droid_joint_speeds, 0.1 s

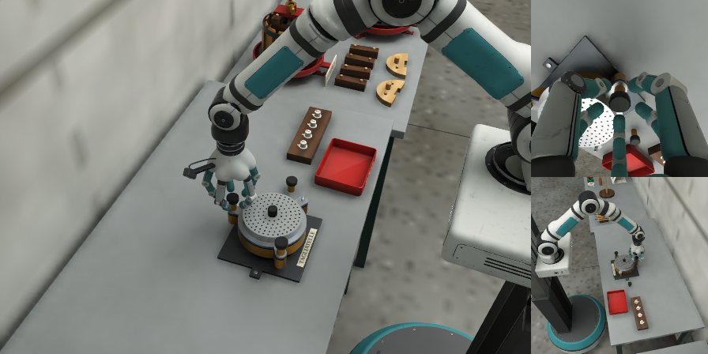R joints -10 47 93 0 40 101, 626 98 114, 0 0 -100, -2 -100 0, 46, tips 0 -31 146, 30 -10 146, 18 25 147, -19 25 147, -29 -9 146. Torso joints 833. Base. Camera 230 870 1010, 27 -67 -69, -92 -39 2

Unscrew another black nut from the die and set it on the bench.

[0.01, 0.00, 0.00, 0.01, 0.00, 1.96, 0.75, 0.000, 0.025, 0.005, -0.029, 0.010, 0.000, -0.019, -0.030, 0.000, 0.020, -0.024, 0.000, 0.029, 0.010, 0.000, 0.000, 0.000, 0.000, 0.00]
